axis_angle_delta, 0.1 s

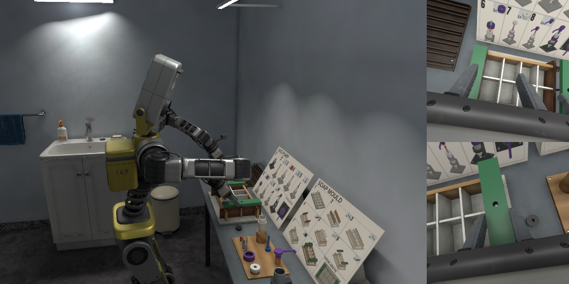R 435 -1 908, 64 -9 -76, -13 -99 0, 39. L 476 222 1004, 63 -10 -77, -15 -99 0, 66. Base. Camera -83 -1272 1620, 29 91 -29, 95 -30 0

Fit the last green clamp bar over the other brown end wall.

right position: 0.0 0.0 -0.9; gripper: 2.9
